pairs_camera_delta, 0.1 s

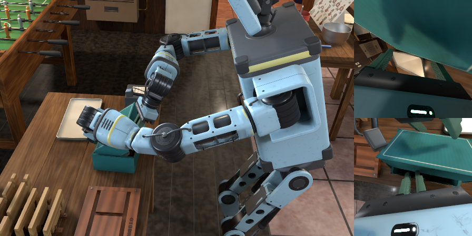R -157 45 1399, -48 78 40, -30 -57 76, 13. L -289 43 1454, 0 20 98, -45 88 -18, 100. Base. Camera 1002, 4 -81 -59

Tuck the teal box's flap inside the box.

R: position x=+3 y=+12 z=+9 rotation rx=+0.0 ry=+0.2 rz=+0.0 grip=+1 | L: position x=+9 y=+5 z=+0 rotation rx=-0.1 ry=+1.5 rz=+7.3 grip=+1
